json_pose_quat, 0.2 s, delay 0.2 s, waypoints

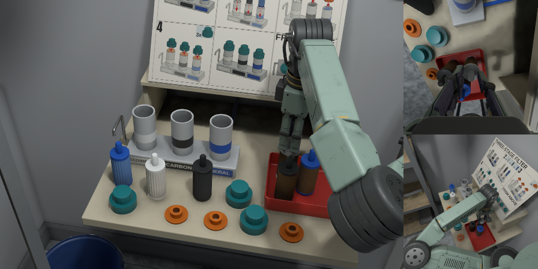R 499 6 126, 0 0 -100, 0 -100 0, 29. Base. Camera 398 799 791, 28 -71 -65, -93 -38 1
{"arm": {"position": [0.499, 0.006, 0.126], "rotation": [0.001, -1.000, -0.002, 0.001], "gripper": 0.029}, "base": [0.000, 0.000, 0.000]}

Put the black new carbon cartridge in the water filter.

{"arm": {"position": [0.509, 0.015, 0.169], "rotation": [0.000, -1.000, -0.008, 0.002]}}
